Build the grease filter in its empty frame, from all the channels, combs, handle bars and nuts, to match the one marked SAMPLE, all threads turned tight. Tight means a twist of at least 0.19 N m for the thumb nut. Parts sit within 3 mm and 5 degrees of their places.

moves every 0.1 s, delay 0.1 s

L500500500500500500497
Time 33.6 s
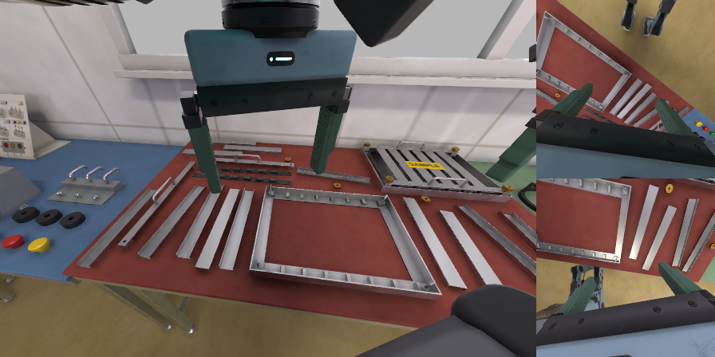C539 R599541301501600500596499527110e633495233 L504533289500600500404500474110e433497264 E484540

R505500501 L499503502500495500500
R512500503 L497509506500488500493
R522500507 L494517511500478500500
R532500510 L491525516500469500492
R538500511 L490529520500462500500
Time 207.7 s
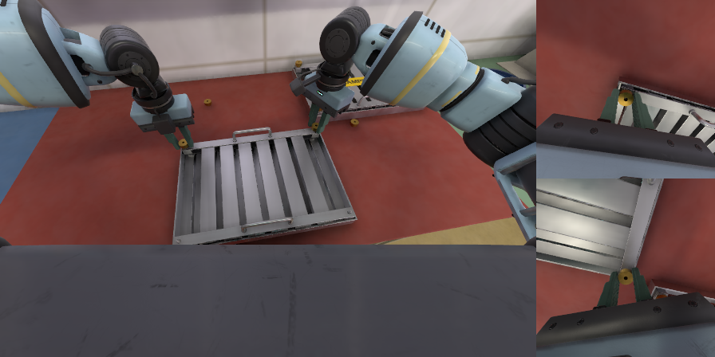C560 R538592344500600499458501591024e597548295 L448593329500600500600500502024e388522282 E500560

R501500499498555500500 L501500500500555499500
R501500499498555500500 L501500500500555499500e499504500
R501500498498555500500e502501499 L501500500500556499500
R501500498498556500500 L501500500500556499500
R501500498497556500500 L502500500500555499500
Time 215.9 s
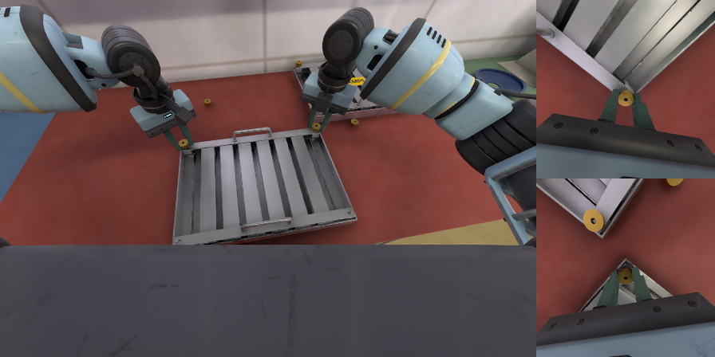C560 R538592344499600502584502445024e597553294 L447593329499600500416500445023e387527282 E500560

R500501499499555500500 L501500499500556500500
R500501499499556500500 L501500499500556500500e499501500
R500501499499556500500e498504500 L501500499499555500500
R500501499499552500510 L501500499499551500510
R500500499499532500507 L501500499500533500508
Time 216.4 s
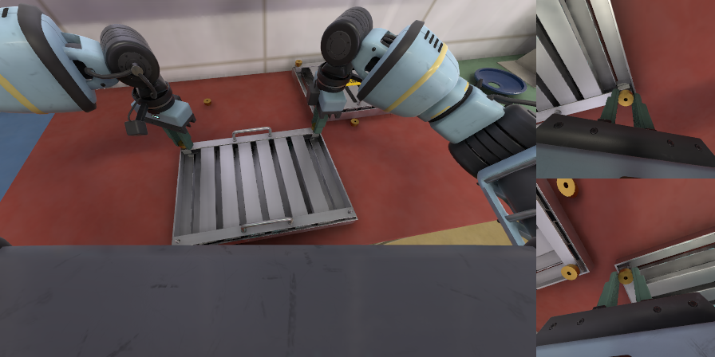C560 R538592344501600503486503401024e596555294 L448593329500600501415499552023e387528282 E500560

hold
R500500500499502500500
hold
hold
R500500500500496500500 L500500500500496500500
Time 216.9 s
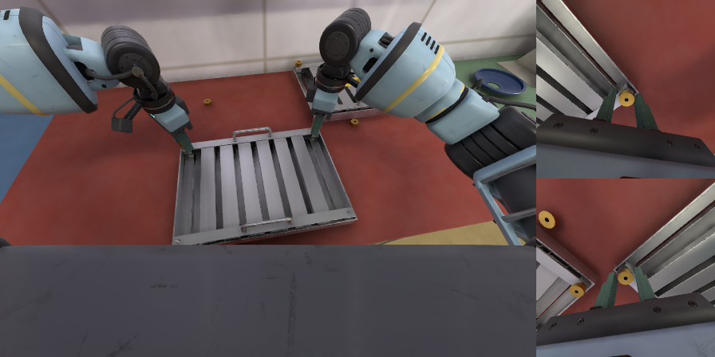C560 R538592344501600502467502406031e595556294 L448593329500600501426499568031e386528282 E500560

R500500500501477501500 L500500500500477500500
R499500500501456501500 L500500500500457500500
R500500500501446500500e504493500 L500500500500447500500e501496500
R500500500501445500500 L500500500500445500500
R500500500501445500500 L500500500500444500500
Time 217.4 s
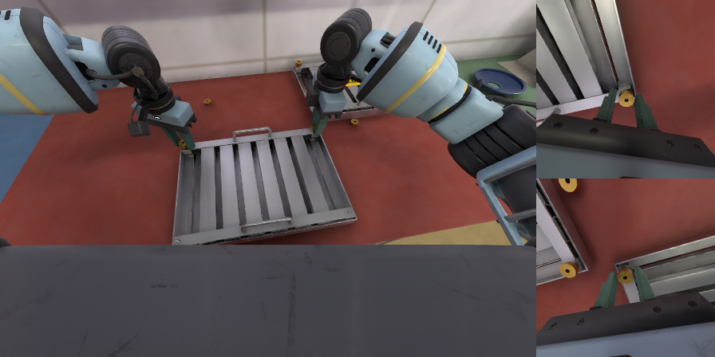C560 R538592344500600502520502402031e596554294 L448593329499600501402499521031e387528282 E500560

R500500500500445500500 L500500500500444500500e501497500
R500500500500444501500 L499500500500445500500
R500500500501444501500e503493500 L499499500500445500500
R500500500501445500500 L500500500500444499500
R499499499501445500500 L500500500500444500500e500495499
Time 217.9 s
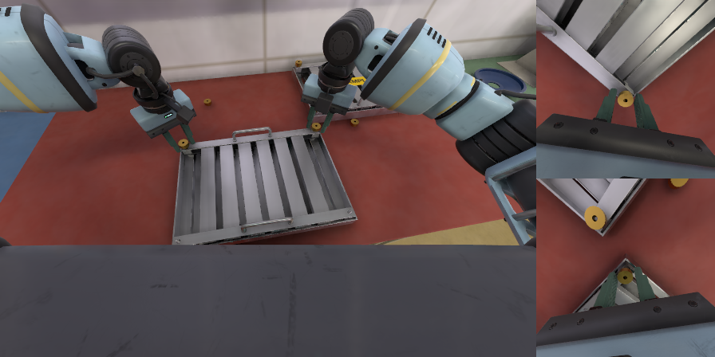C560 R538592344498600501595502468031e597552294 L448593329499600500432499426031e387526282 E500560

R499500499501445501500 L500500500499445500500
R500500500501444501500 L501499500500445500500
R501501500501444500500 L500500500500445500500e500496499
R500500500501445500500e500493501 L500500500500445500500
R500500499501445500500 L500500500500444500500
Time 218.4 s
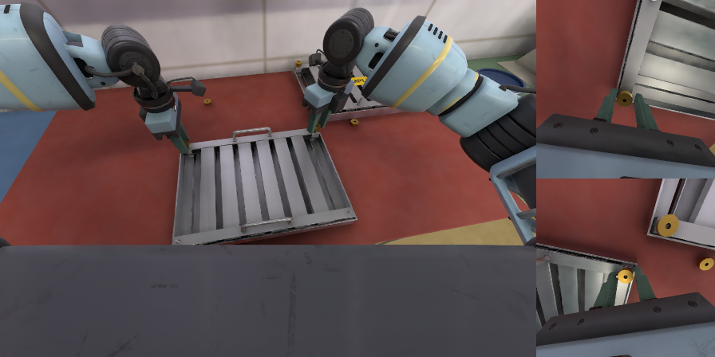C560 R538592343498600499576502565031e597550294 L448593329500600499529499404031e387524282 E500560

R500499500501445500500 L500500500500444500500
R500501500501445500500 L500501500500445500500
R500500500501445500500 L500500500500445500500e502494500
R500500500501444500500 L500499500500445500500
R500499500501444500500e499494501 L500500500500445500500
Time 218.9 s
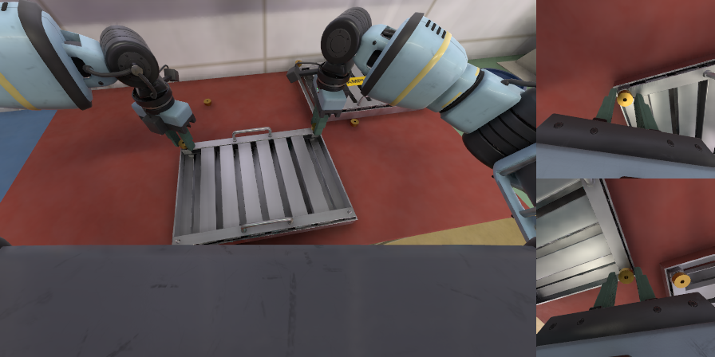C560 R538592343500600498484502599031e597548295 L448593329501600500597499476031e388522282 E500560

R501499500501445500500 L500500500499445500500
R501500500501445501500 L500500500499445500500
R500501500501445501500 L500500500500444501500e502494500
R500500501501445500500 L500500500500444501500
R500500501501444500500e501494500 L501500500500445500500
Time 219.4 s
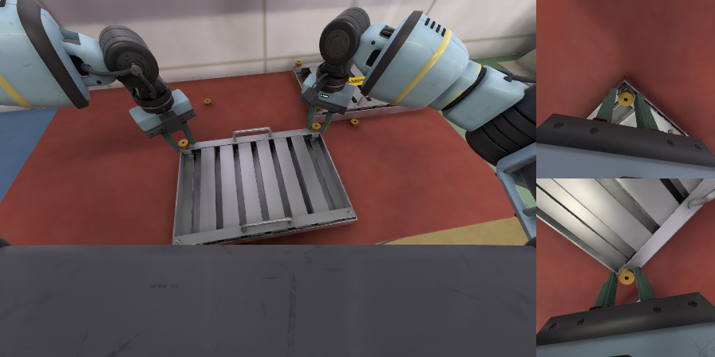C560 R538592343501600499407502536031e597547295 L448593329501600500570499571031e388520282 E500560

R500500500501444500500 L500500500500445500500e501494499
R500499500501445501500 L500500500500445500500
R500500500500449501500 L500500500499448500500e503493500
R500501500500468500500 L500500500500467500500
R500500500500488500500 L500500500500488500500
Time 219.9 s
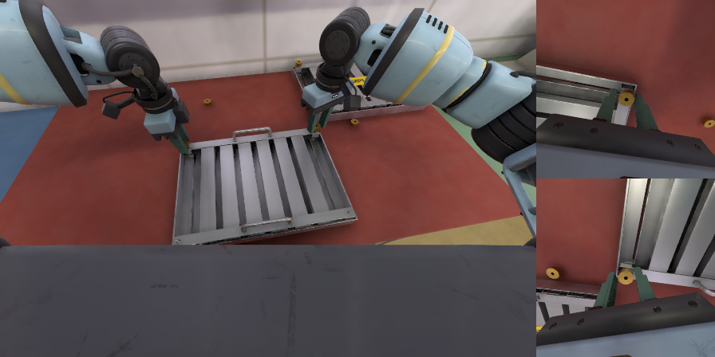C560 R538592344502600501420502440031e597545295 L448593329500600501477499597031e389517282 E500560

hold
R500500500500500500485 L500500500500500500484
hold
hold
hold
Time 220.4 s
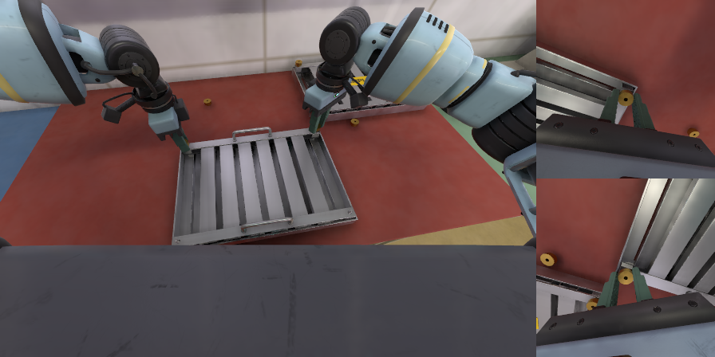C560 R538592343502600501427502432024e597545295 L448593329500600501466499594024e390516282 E500560

hold
hold
R500500500500523500500 L500500499500524500500
R500500500500546500500 L500500499500547500500
R500500500499555499500e499500500 L500500499500555500500
R500500500499555499500 L500500499500556500500
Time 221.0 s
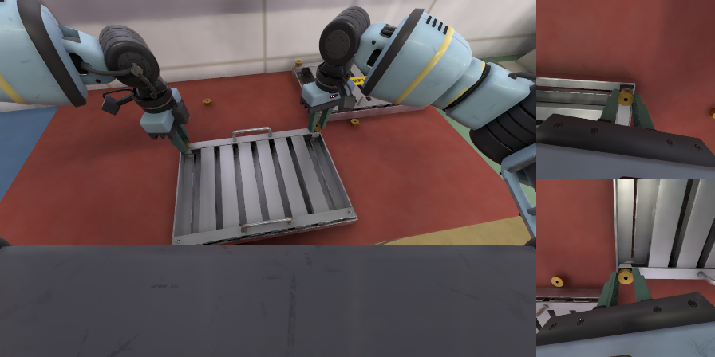C560 R538592343502600501405502469024e597545295 L448593329500600501510499600023e389518281 E500560

R500500500499555499500 L500500499500556500500e499502500
R501500500499556500500 L500500500500556500500
R501500500499556499500 L500500500500556500500
R501500499499555499500 L500500500500556500500
R501500499499555499500e502501499 L501500500500555500500
